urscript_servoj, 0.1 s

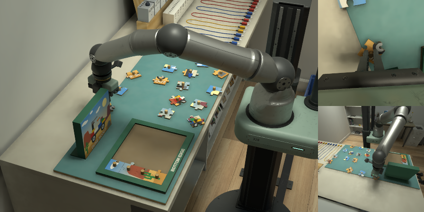R joints 56 61 -46 82 48 58 80, 106 -605 35, 0 0 -100, 24 97 0, 11. Torso joints 516. Camera 1342 67 1115, -74 -27 -62, -34 94 -1
servoj([0.9858, 1.0606, -0.8030, 1.4295, 0.8361, 1.0117, 1.3954])
rq_move(230)
set_torso([0.516])

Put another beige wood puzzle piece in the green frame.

servoj([0.9802, 1.0309, -0.8166, 1.4402, 0.8189, 1.0304, 1.3963])
rq_move(254)
